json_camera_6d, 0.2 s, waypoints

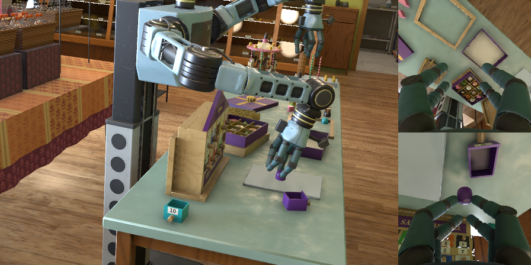R 202 92 1320, -42 86 28, 2 32 -95, 19, tips 19 -17 131, 19 18 131, -19 11 129, -19 -11 129. L 384 -288 1791, -8 94 32, 34 33 -88, 54, tips 19 36 131, 19 -35 131, -19 -35 131, -19 36 131. Base. Camera 582, 9 -94 -32
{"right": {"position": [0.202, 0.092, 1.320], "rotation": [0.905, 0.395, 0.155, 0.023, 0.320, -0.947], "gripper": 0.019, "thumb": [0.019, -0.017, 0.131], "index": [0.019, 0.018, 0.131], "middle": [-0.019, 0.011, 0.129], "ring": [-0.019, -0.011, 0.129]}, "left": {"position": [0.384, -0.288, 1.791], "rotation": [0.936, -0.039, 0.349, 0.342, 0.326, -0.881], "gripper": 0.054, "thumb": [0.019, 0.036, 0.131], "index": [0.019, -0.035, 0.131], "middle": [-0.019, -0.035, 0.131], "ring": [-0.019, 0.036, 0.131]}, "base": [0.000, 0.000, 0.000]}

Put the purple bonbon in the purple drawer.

{"right": {"position": [0.203, 0.093, 1.320], "rotation": [0.905, 0.396, 0.155, 0.023, 0.319, -0.947], "gripper": 0.004, "thumb": [0.019, -0.013, 0.129], "index": [0.019, 0.011, 0.129], "middle": [-0.019, 0.010, 0.129], "ring": [-0.019, -0.011, 0.129]}, "left": {"position": [0.386, -0.288, 1.792], "rotation": [0.936, -0.038, 0.349, 0.342, 0.327, -0.881], "gripper": 0.054, "thumb": [0.019, 0.036, 0.131], "index": [0.019, -0.035, 0.131], "middle": [-0.019, -0.036, 0.131], "ring": [-0.019, 0.036, 0.131]}, "base": [0.007, -0.044, 0.056]}
